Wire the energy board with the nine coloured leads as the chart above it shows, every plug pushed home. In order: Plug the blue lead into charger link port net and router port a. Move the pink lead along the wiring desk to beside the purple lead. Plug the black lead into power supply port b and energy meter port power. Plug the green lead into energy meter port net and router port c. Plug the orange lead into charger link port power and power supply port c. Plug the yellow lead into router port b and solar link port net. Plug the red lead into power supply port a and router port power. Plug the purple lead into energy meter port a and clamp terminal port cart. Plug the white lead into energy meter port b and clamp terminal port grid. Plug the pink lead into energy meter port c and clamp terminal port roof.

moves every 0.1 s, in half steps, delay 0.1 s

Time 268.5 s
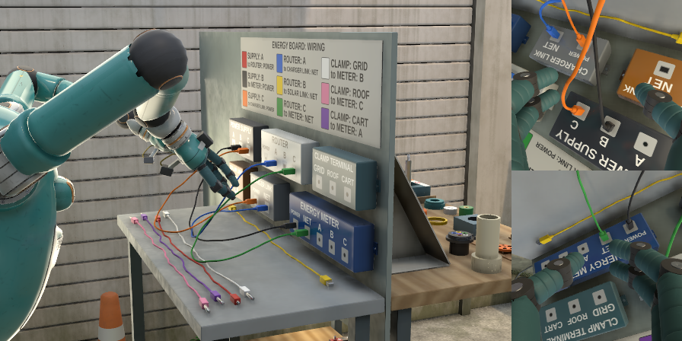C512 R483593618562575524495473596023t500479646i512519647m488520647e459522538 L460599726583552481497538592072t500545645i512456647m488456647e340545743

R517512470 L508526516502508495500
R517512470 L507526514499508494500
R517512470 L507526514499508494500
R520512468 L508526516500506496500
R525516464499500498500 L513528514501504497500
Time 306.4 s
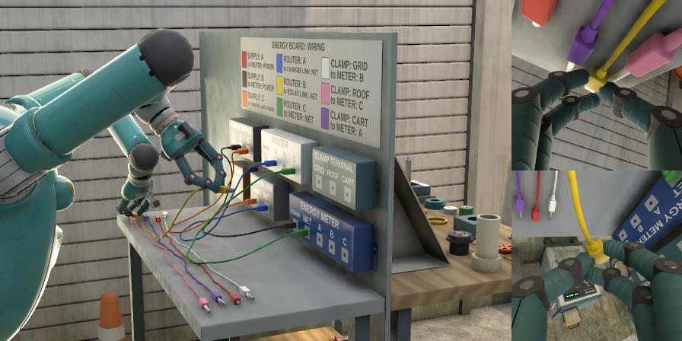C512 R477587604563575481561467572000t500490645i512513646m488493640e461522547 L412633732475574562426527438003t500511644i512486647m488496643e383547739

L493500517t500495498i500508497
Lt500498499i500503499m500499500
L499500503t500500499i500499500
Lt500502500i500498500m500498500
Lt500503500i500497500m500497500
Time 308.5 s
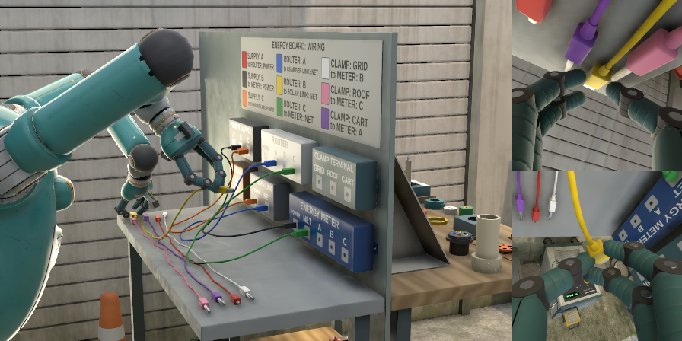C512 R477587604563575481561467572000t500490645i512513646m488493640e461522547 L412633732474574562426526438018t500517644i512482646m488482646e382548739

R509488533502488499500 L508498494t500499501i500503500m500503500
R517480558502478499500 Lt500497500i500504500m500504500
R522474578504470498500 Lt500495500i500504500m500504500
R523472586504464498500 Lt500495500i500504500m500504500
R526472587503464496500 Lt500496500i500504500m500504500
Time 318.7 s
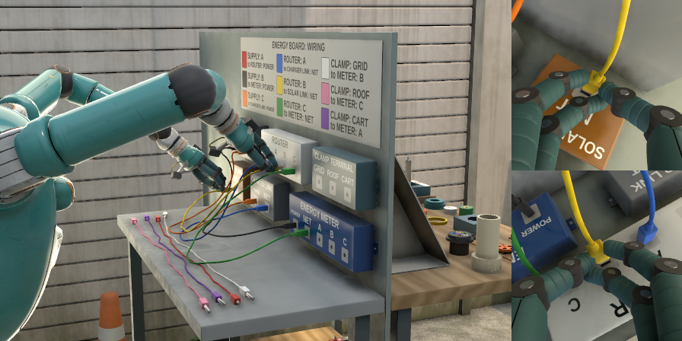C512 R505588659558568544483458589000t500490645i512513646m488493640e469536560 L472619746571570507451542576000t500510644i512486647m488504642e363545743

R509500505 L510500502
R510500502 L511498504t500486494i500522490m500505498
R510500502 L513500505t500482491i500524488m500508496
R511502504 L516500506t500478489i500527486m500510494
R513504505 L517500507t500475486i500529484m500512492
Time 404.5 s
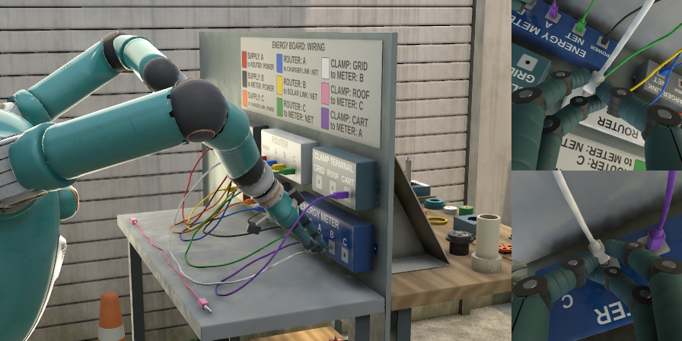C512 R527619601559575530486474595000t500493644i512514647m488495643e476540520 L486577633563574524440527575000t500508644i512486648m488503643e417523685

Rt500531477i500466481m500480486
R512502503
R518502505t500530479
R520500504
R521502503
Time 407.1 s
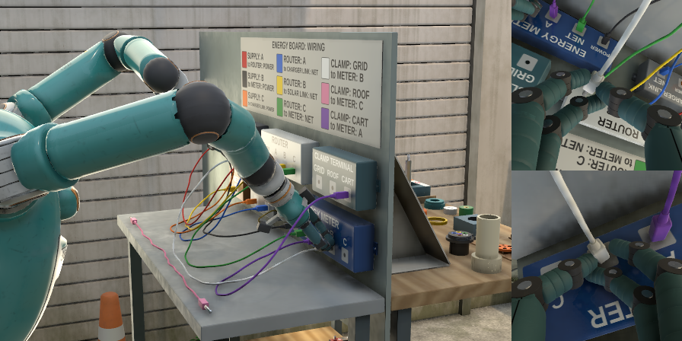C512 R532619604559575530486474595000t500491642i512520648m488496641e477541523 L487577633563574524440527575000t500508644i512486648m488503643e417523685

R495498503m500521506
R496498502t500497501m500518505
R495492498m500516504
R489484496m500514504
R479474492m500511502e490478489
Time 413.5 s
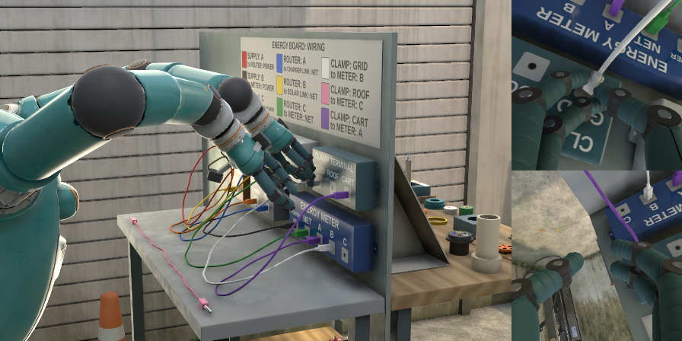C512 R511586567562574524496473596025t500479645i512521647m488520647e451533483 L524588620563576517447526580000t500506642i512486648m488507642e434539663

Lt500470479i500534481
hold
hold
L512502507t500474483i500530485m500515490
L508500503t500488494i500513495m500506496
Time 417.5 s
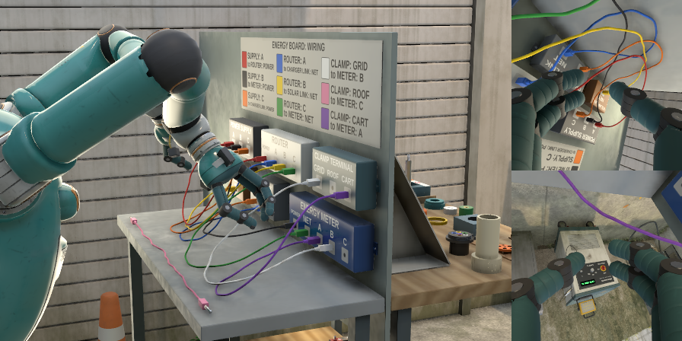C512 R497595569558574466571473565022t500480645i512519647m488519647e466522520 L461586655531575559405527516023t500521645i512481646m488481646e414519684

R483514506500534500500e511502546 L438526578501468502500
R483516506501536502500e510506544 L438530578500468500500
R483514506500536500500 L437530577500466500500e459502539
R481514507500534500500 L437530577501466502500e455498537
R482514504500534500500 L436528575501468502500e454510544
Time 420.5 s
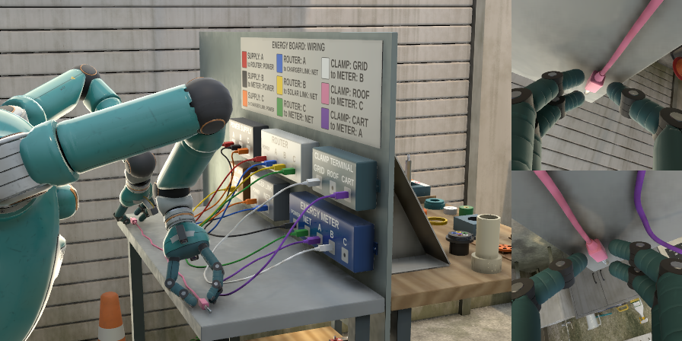C512 R470633568527574438596473510020t500482644i512519647m488519647e477542551 L415633715479574564422526443020t500518644i512481646m488481646e386544720

hold
Rt500500502i500495500m500496500 Lt500500502i500503501m500503501
R504506505t500501502m500495500 L504506503t500498501i500504500m500504500
Rt500502501i500494500m500495500 Lt500497501i500504500m500504500
R504504505t500503501i500494500m500495500 Lt500497501i500505500m500505500
Rt500503501i500494500m500495500 L504504503t500497501i500505500m500505500
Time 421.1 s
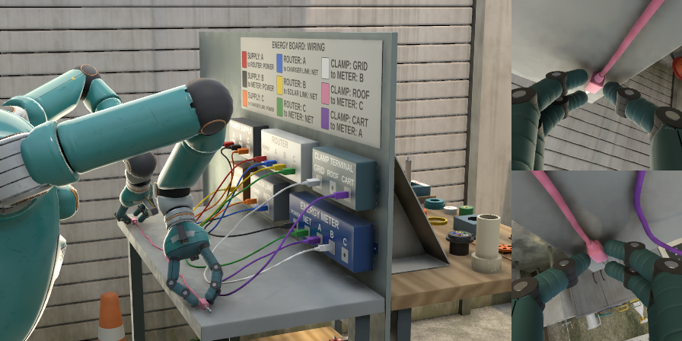C512 R471633568527574438596474510012t500486644i512514647m488515647e477542552 L415633715479574564422526443012t500514645i512484646m488485646e386544720

Rt500503501i500494500m500495500 Lt500497501i500505500m500505500
Rt500499500i500499499m500495500 Lt500496501i500506500m500505500
Rt500498500m500495500 Lt500501500i500501500m500505500
Rm500495500 Lm500505500
Rt500514494i500487495m500491495 Lt500499499i500502499m500503500
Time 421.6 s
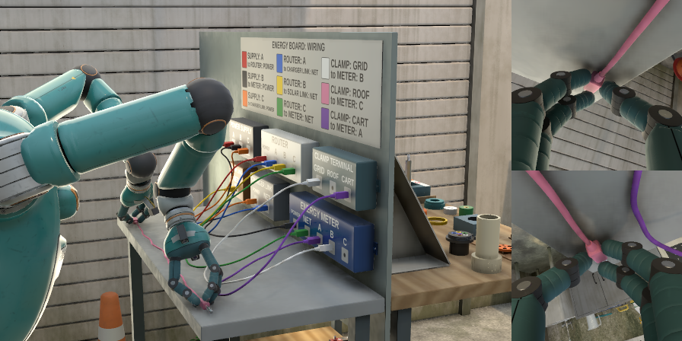C512 R471633568527574439596473510007t500487645i512513647m488508647e477542552 L416633716479574564422527443005t500512646i512487647m488492647e386544720

Rt500527485i500476489m500481489 Lt500484493i500512495m500509495
R501500502t500536476i500469484m500473483 L498500501t500471483i500523489m500519489
R501492502i500468482m500481489 L497492499t500463475i500531483m500527484
R499478503500496500500t500529480i500466481m500485490 L499474494t500467477i500533482m500521487
R494464507500490500500t500523486i500468482m500489493 L503454488t500475484i500532483m500514492
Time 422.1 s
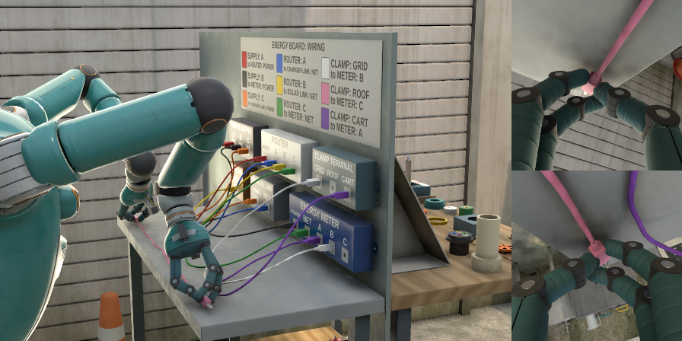C512 R471632569528574439596473510000t500494642i512514648m488496641e477541551 L416632716479574564422527443000t500505643i512485648m488502642e385543720

R490452511500480500500t500518490i500472485m500493496 L506434475500502500500t500481489i500528486m500508495e491468491
R488444517500472500500t500512494i500476489m500497499 L513422463500506500500t500486493i500524489m500504498e498460486
R496442520500468500500t500509496i500479490m500499500 L527424454500514500500t500489495i500521490m500502499e512460479
R508446521497466499500 L540430445500522500500
R528454522497466499500 L549436441501526502500
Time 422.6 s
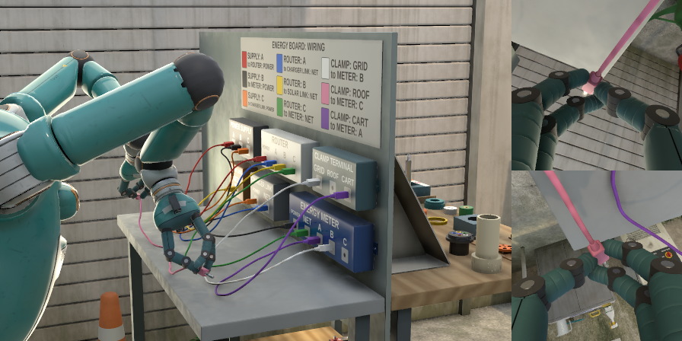C512 R470617573541574447590473533000t500492644i512513648m488498642e473531550 L420613706485575565418527450000t500506644i512485648m488501642e384535718

R546462522500466500500e490470469 L555440438501530502500i500521491
R554464521500466500500t500512494i500480491e490474465 L558440439500532500500
R556464520499466498500e492480464 L558440439500532500500
R557464522499464498500e494484459 L558440439500532500500
R557464522500464500500e492486455 L557440438500532500500
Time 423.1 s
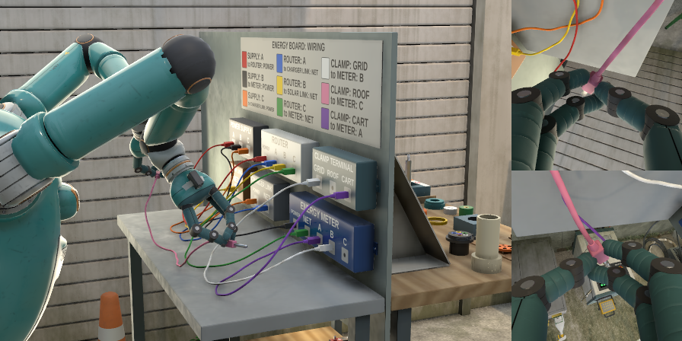C512 R483607580557574463575473560000t500492644i512513647m488498642e470524543 L436596689504574567407527476000t500507644i512486648m488501643e393524708

R556466520500466500500 L557440438500532500500
R555470518499466498500 L558442439500532500500e519468460
R553476519499464498500 L558442439499532498500
R548490517499464498500 L555446438500532500500
R544506514500464500500 L553458430500532500500
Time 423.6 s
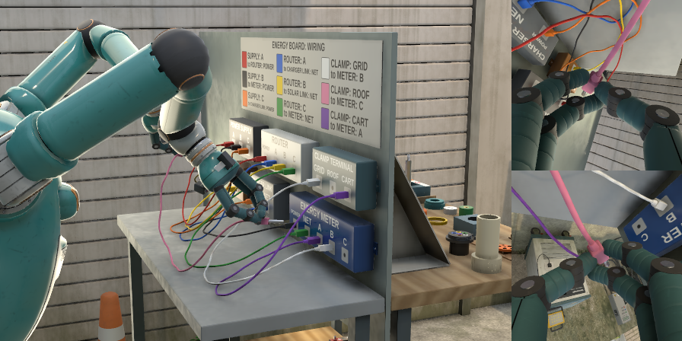C512 R499599586566573484550473582000t500492644i512513647m488498642e468522530 L453579671524574562404527505000t500507644i512486648m488501643e399515697

R542514513500464500500 L552472422500532500500
R542518513499464498500 L546488416500532500500e534488451
R542518513499466498500 L543500409500534500500e535490448
R542518513500466500500t500513494i500478489m500496498 L542504407499534498500e537498447
R542520513500464500500t500511495i500479490m500498499 L542504407499532498500e537502447
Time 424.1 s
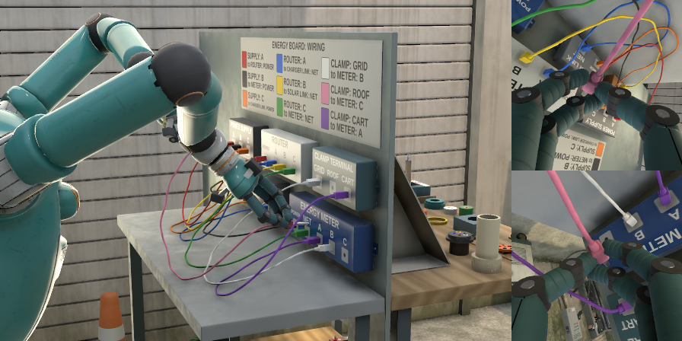C512 R511603590568573507520473594000t500492644i512513647m488498642e470527520 L466574648542574552410526535000t500507644i512486648m488501643e408512684

R541518512500466500500 L543504409500532500500t500489495i500522490e535504448
R538514511500468500500t500513493i500478489m500497498 L544504410500532500500
R528512509500474500500t500513494i500478490 L546504420500532500500t500487493i500523489m500505497
R519508507500484500500t500512495i500479490m500498499 L550504437500534500500t500488494i500521490m500504498
R509504505502492499500 L556506460499532498500
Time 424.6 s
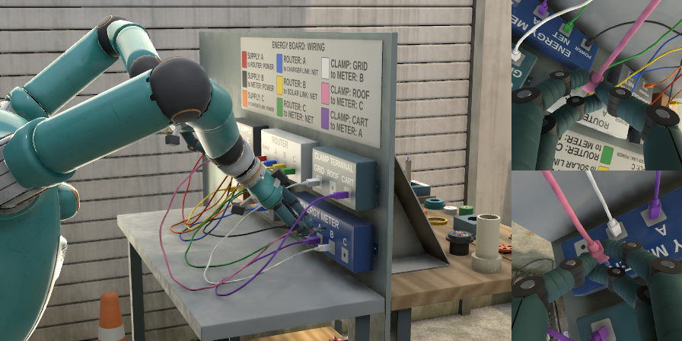C512 R520607593563573525493473596000t500491644i512512647m488498642e470532513 L479575623556574537425526561000t500507644i512486648m488501642e418514670

L558506483499530498500t500485492i500524488m500506497
R500500500500500500500 L547504496500524500500e506514513
L531502501500516500500t500488495i500521490m500503499e501506511
L516502501
L504502500499502498500m500503498
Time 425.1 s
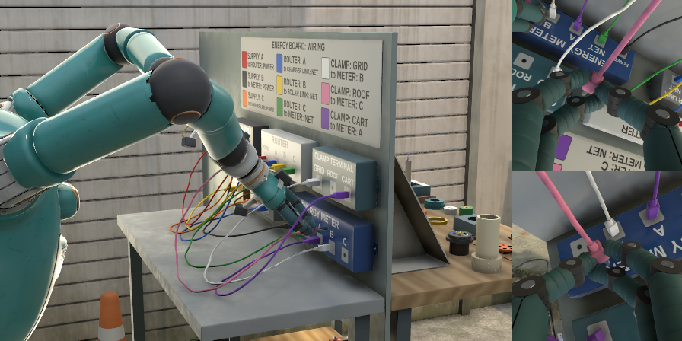C512 R521607594563573527491473596000t500491644i512512647m488498642e470532512 L491576619563574524440526575000t500507645i512486647m488501643e421518671

Lt500488494
hold
R499502498
R503512492
R508524485499498503500
R513534476t500515492i500482493m500497499
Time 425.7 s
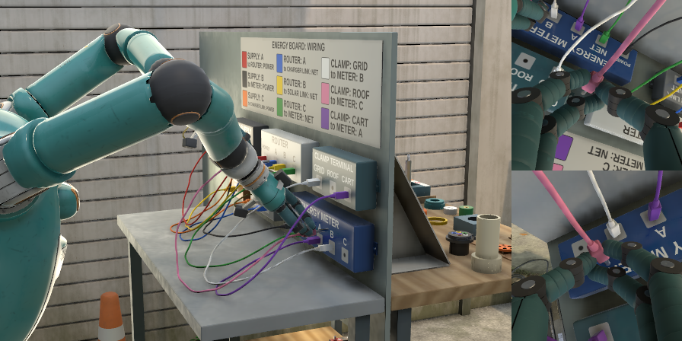C512 R521608593563573527491473596000t500491644i512512647m488498642e470533512 L491577619563574524440527575000t500507645i512486647m488501642e421518671

R517540470499498503500
R518540472497498504500
R518534478497498504500e502510495
R517520490e502504499
R513506500e503502507
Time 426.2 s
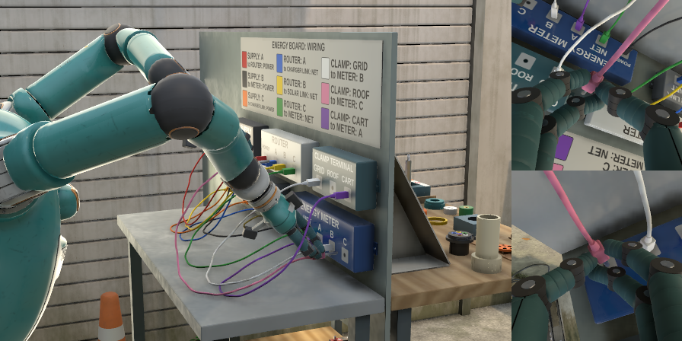C512 R526618586560575527490474596000t500492644i512513648m488498642e471537509 L491577619563574524440527575000t500507645i512486647m488501642e421519671

R511498504
R508502503
R511500504
R509500505
R509500505
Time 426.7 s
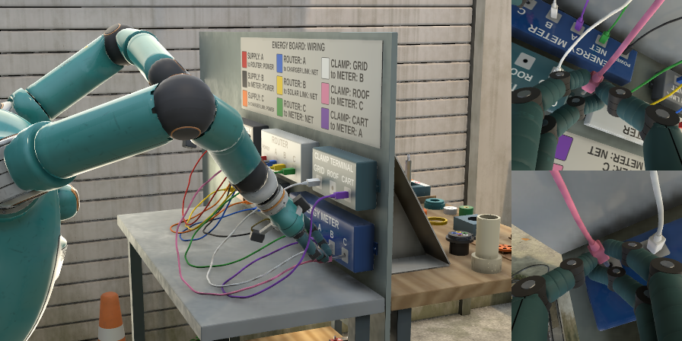C512 R529619587560575527490474596000t500492644i512513648m488498642e472538510 L491577619563574524440527575000t500507645i512486647m488501642e421519671

R512500503
R512500503
R511500504
R508500503t500516491i500479491m500495497
Rt500520489i500476489m500492496
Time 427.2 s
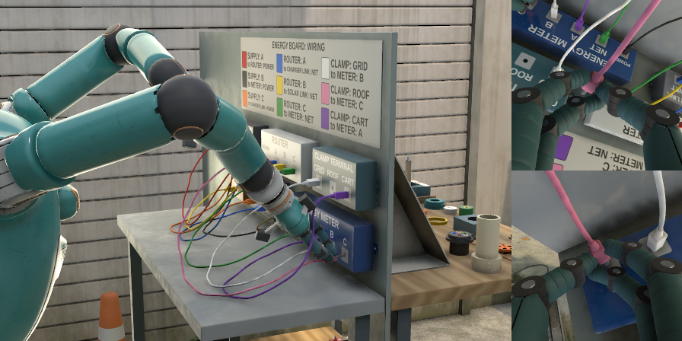C512 R531619588560575527489474596000t500492644i512513648m488498642e472538512 L491577619563574524440527575000t500507645i512486647m488501642e421519671

Rt500523486i500474487m500490494 Li500522489
Rt500526484i500471485m500488493
R507500501t500530479i500467482m500485490
R512500503t500531478i500466481m500484490
R516500506
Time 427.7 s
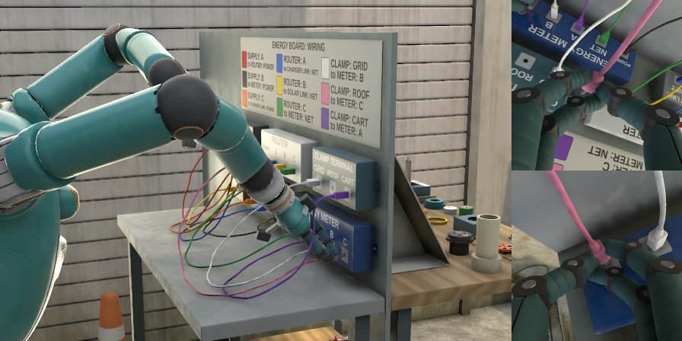C512 R532619588560575527489474596000t500493643i512513648m488496641e472538512 L491577619563574524440527575000t500508645i512487647m488501642e421519671

R518500505
R519500502
R521502503
R521502503
R523500502
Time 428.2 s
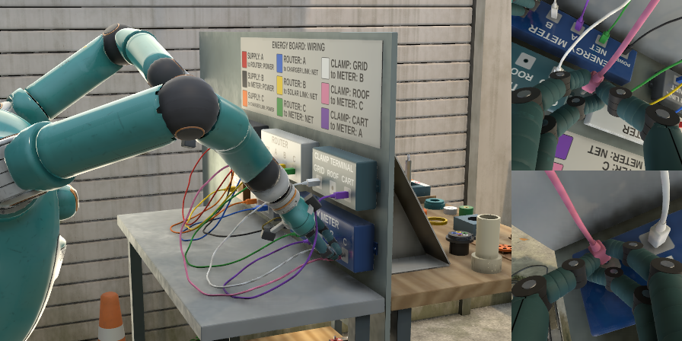C512 R534619589559576527489474596000t500494642i512514648m488495641e473539514 L491576619563574524440527575000t500508645i512487647m488501642e421519671

R524500504
R520502504
R520502504
R520502504
R521502503
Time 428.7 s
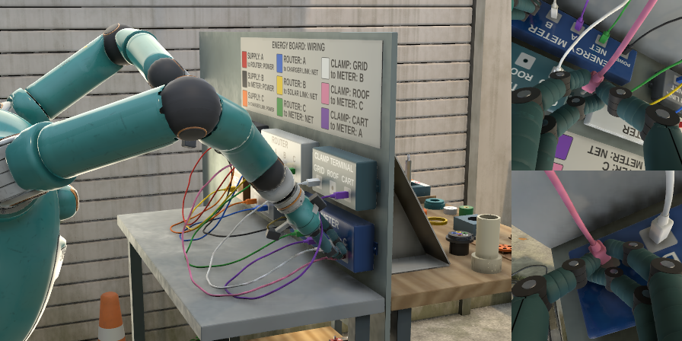C512 R536619590559576527489474596000t500495642i512514648m488495641e474539515 L491576619563574524440527575000t500508645i512487647m488501642e421519671

hold
hold
R512500503t500528481m500486491
R506500504t500519488i500474487m500494496
R504502505t500500499i500492495m500511503
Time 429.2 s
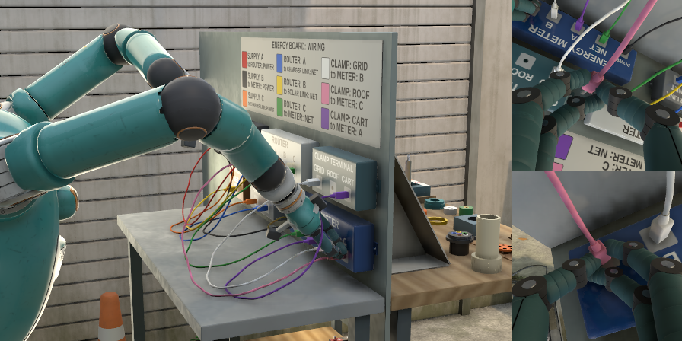C512 R536619590559576527489474596000t500495642i512514648m488495641e474539515 L491576619563574524440527575000t500508645i512487647m488501642e421519671

R502502504t500486503i500504498m500523505
R502500504500500500500t500484504i500506499m500522506
R500500504t500484503i500507499m500520505e499492507
R497500508t500493501m500521506
R496500511t500499500m500522506
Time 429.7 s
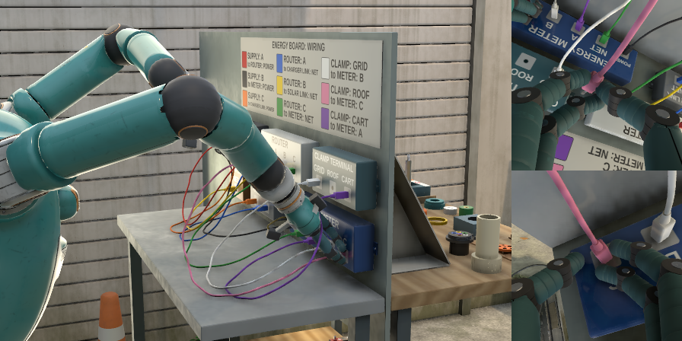C512 R536619589560575527490474596019t500478646i512520646m488507642e474538515 L491577619563574524440527576000t500508645i512487647m488501642e421519671

R495500509t500502500i500500501m500524506
R497496504i500499501m500521505
R495490503m500520505
R489484501m500517504
R480474496i500499500
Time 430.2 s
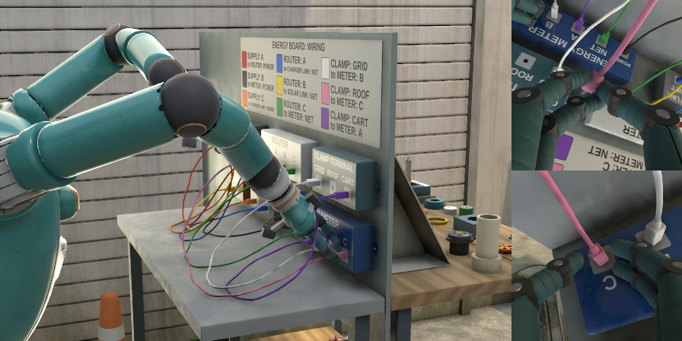C512 R534618590560576527490474596027t500479645i512521647m488525647e473538515 L491576619563574524440527575000t500508645i512487647m488501642e421519671

R471466490m500506501
R465464488m500492499
R470468488m500487498
R481482493m500488498
hold
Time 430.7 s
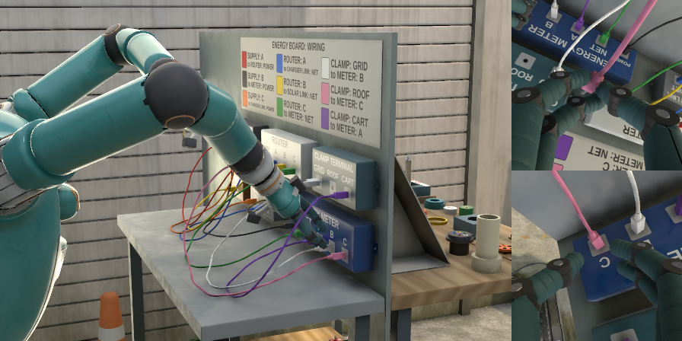C512 R526609587560575527489474596027t500479646i512520647m488525648e469533509 L491577619563574524440527575000t500508645i512487647m488501642e421519671

hold
hold
R499498498m500499500 L501500497
R493490490 L507498486
R484478481500502500500 L518496472500502500500
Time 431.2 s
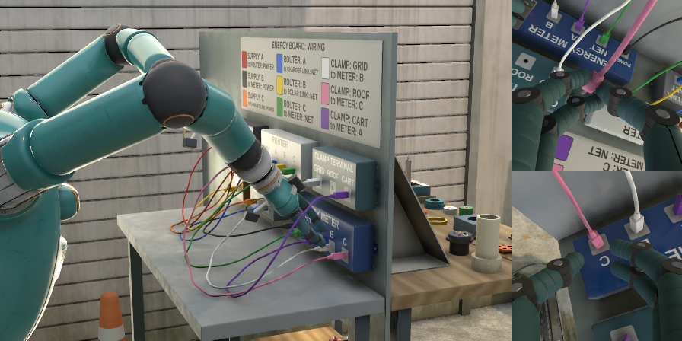C512 R526609587560576527489474596024t500479646i512520647m488521647e469533508 L492577619563574524440527575000t500508645i512487647m488501642e421519671

R471460467502504499500 L533494453
R459448455 L543496442500504500500
R456442446500504500500e452484436 L552498451t500489495i500522489e521516446
R459442442499504498500 L557498471499504498500e519518460
R473448435499504498500 L558500492499504498500e517520474
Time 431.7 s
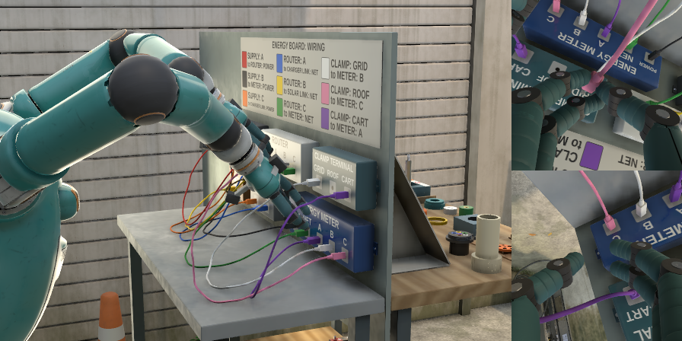C512 R516596576561575526492473596024t500479645i512520647m488520647e460530495 L503576607564574522442527577000t500508645i512487647m488501642e427522659

R491460425500504500500 L556506506501504497500e515520484
R506470420500504500500e452540432 L545504507501504497500
R512480419500504500500 L529504504
R514484436500504500500 L514500502
R508488461
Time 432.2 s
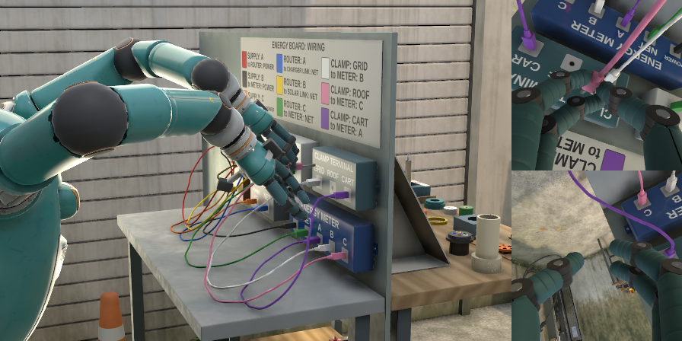C512 R516587555563574524495473596024t500479645i512520647m488520647e445538476 L515577607565573521444527579000t500508645i512487647m488501642e430526654

R505494482
R502498495
hold
R500500500
hold
L499502498
L504512494
L509526487500498500500
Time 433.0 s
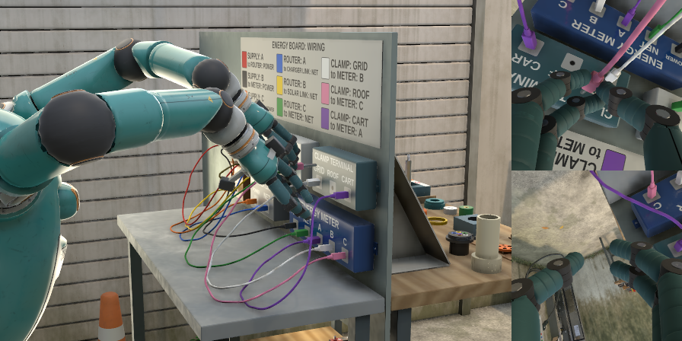C512 R516586551563574524495473596024t500479645i512520647m488520647e442540473 L515577607565573520445528579000t500508645i512487647m488501642e430527654

L515536480
L515540475502498499500
L517536479502496499500
L517528485
L515516495
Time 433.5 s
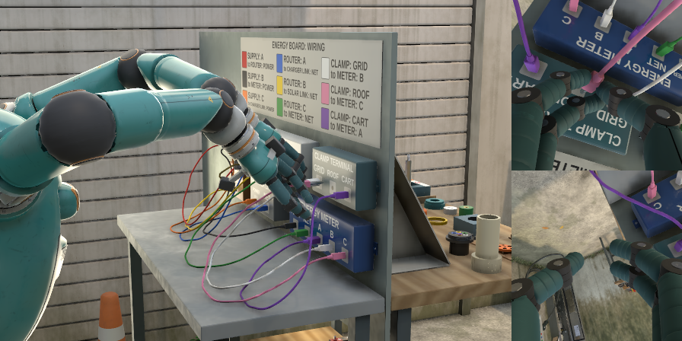C512 R516586551563574524496473596024t500479645i512520647m488520647e442540473 L518586602565573522443527577000t500508645i512487647m488501642e434533647

L512506503
L511500504
L510498502
L508500503
L509500505
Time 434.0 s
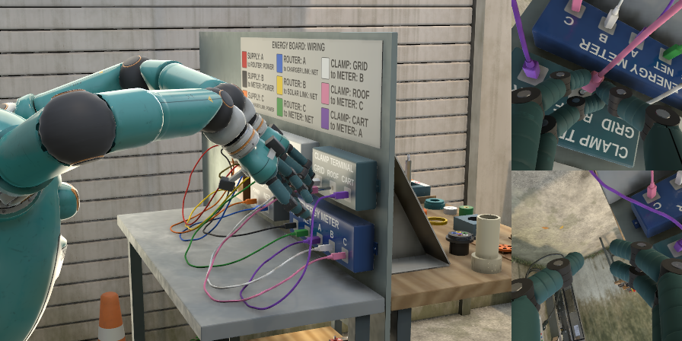C512 R516586551563574524495473596024t500479645i512520647m488520647e442540473 L522588602565573523442527577000t500508645i512487647m488501642e435536645

L512500506
L512500503
L512500503
L511498504
L505500502
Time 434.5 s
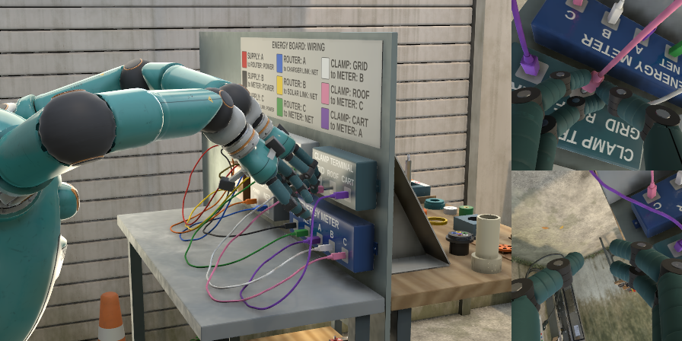C512 R516586551563574524496473596024t500479645i512520647m488520647e442540473 L525588603565573523442527577000t500508645i512487647m488501642e435538644

Lt500487494i500522489m500504498
Lt500483492i500525487m500506497
Lt500480489i500528485m500509495
L504500503t500474484i500532481m500513492
L509500505t500471482i500534479m500515491
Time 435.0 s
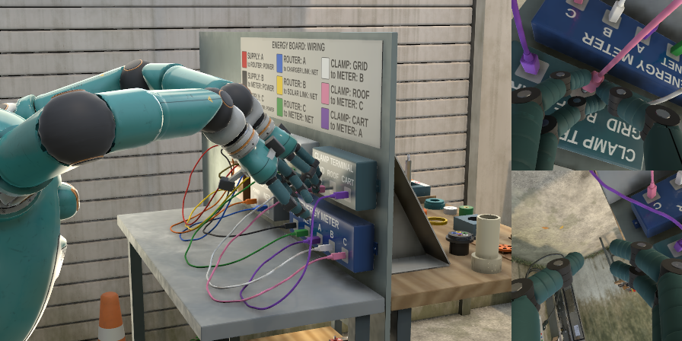C512 R516586551563574524495473596024t500479645i512520647m488520647e442540473 L525588603565573523442527577000t500508645i512487647m488502642e436538644

L514502507t500470480i500536477m500515490
L517502507
L516502510m500515490
L514502511
L517502512
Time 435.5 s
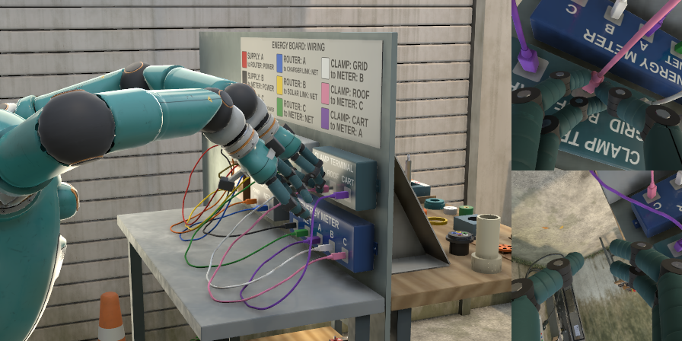C512 R516586551563574524496473596024t500479645i512520647m488520647e442540473 L527588604564573523443527577000t500507644i512487646m488505641e436539643

L517502512
L516502510
L517502512
L519502511
L519502511
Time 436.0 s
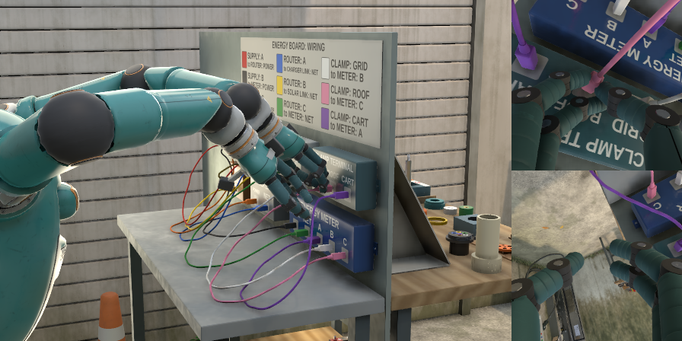C512 R516586551563574524495473596024t500479645i512520647m488520647e442540473 L529588605565573522443527577000t500507644i512487646m488505641e436541642

L517502512
hold
Lt500467476i500532484
hold
hold
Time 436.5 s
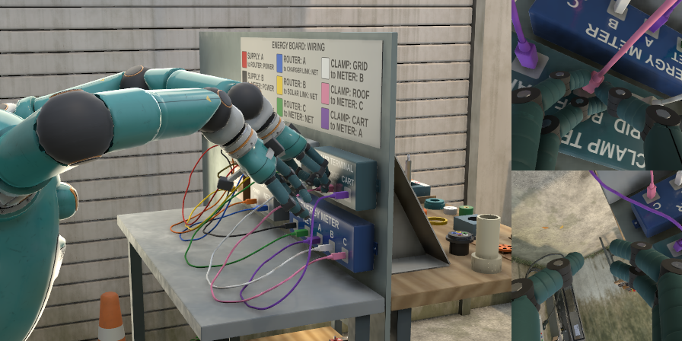C512 R516586551563574524495473596024t500479645i512520647m488520647e442540473 L530588605564573522443527577000t500506644i512487647m488505641e437541642

L511500508t500472481i500528486m500512492
L508500503t500487493i500513495m500505497
L505500502t500501500i500501500m500499500e497492495
L504500500t500502500i500498500m500498500
L504500500t500502500i500497500m500497500
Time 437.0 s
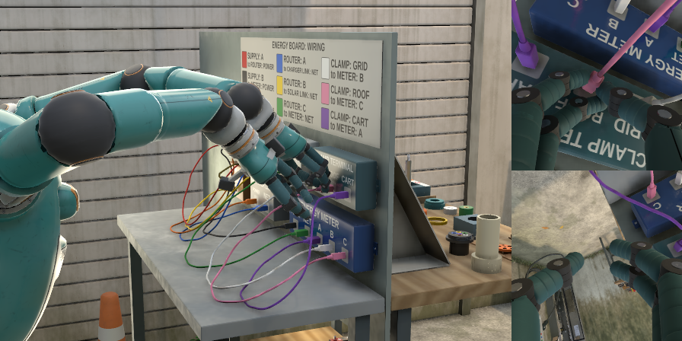C512 R516586551563574524495473596024t500479645i512520647m488520647e442540473 L530588605565573523443527577000t500508644i512485647m488504641e436540641

L501500497t500503499i500497499m500496500
L498500496t500509500i500492499m500484503
L497500495t500509501i500494500m500482505
L496498495t500508501i500498500m500483504
L494498496t500504501m500490503
